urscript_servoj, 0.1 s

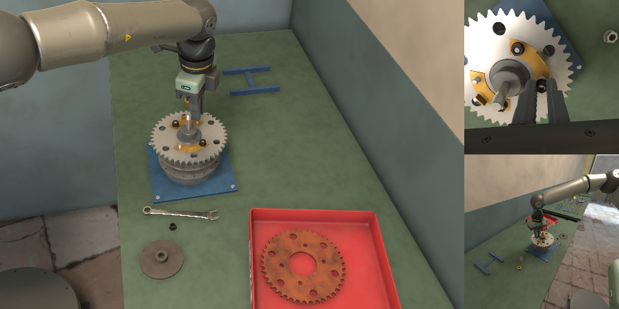R joints 35 54 67 90 -52 71 -108, 601 54 138, 0 0 -100, 51 86 0, 11. Torso joints 536. Camera 487 -669 777, 18 66 -73, 97 -22 4
servoj([0.6094, 0.9439, 1.1611, 1.5793, -0.9047, 1.2361, -1.8858])
rq_move(230)
set_torso([0.536])

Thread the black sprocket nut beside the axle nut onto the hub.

servoj([0.6056, 0.9542, 1.1472, 1.5898, -0.9157, 1.2152, -1.8786])
rq_move(254)
